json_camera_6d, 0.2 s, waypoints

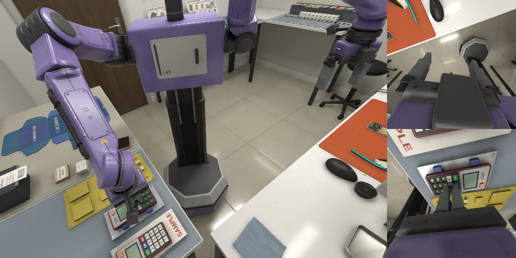R -179 212 549, -5 60 79, -81 44 -39, 9. L 446 -143 556, 7 74 67, -99 13 -3, 94. Base. Camera 559, -7 -74 -67
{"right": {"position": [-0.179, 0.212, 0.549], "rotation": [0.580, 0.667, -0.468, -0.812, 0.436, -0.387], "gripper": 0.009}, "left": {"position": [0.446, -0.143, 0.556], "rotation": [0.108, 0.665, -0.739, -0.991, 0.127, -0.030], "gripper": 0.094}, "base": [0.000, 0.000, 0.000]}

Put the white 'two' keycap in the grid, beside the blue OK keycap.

{"right": {"position": [-0.179, 0.215, 0.552], "rotation": [0.581, 0.666, -0.468, -0.812, 0.436, -0.388], "gripper": 0.007}, "left": {"position": [0.446, -0.143, 0.556], "rotation": [0.108, 0.665, -0.739, -0.991, 0.127, -0.030], "gripper": 0.094}, "base": [0.000, 0.000, 0.001]}
